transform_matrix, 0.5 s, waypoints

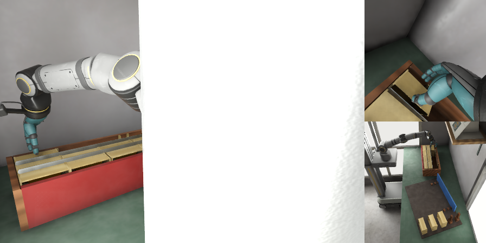R 664 138 140, -14 3 -99, 99 0 -14, 44, tips 13 10 105, 20 67 105, 6 67 105. Base. Camera -90 205 428, 75 -60 -30, -62 -79 2
matrix: 0.002 0.991 -0.137 0.664 1.000 0.002 0.030 0.138 0.030 -0.137 -0.990 0.140; gripper: 0.044; thumb: 0.013 0.010 0.105; index: 0.020 0.067 0.105; middle: 0.006 0.067 0.105
base: 0.000 0.000 0.000

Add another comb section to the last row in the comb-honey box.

matrix: -0.033 0.992 -0.124 0.661 0.999 0.037 0.024 0.100 0.028 -0.123 -0.992 0.171; thumb: 0.013 0.011 0.105; index: 0.020 0.068 0.105; middle: 0.006 0.068 0.105
